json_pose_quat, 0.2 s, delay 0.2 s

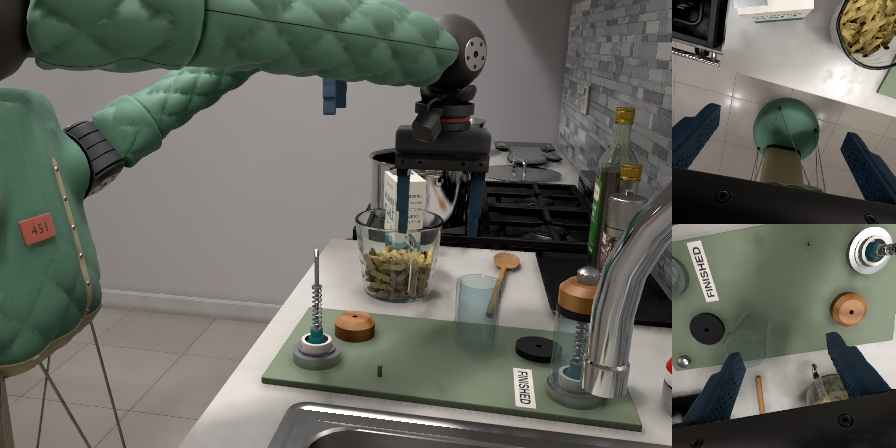R 808 -183 1091, -1 0 -100, -100 0 1, 74. L 621 160 1205, 0 0 -100, 0 -100 0, 110. Camera 804 -964 1311, -15 95 -28, 99 16 1
{"right": {"position": [0.808, -0.183, 1.091], "rotation": [0.004, 0.708, -0.707, -0.002], "gripper": 0.074}, "left": {"position": [0.621, 0.160, 1.205], "rotation": [0.001, -1.000, -0.001, 0.001], "gripper": 0.110}}

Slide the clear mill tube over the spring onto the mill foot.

{"right": {"position": [0.863, -0.162, 1.053], "rotation": [0.002, 0.708, -0.706, 0.000]}, "left": {"position": [0.622, 0.161, 1.205]}}
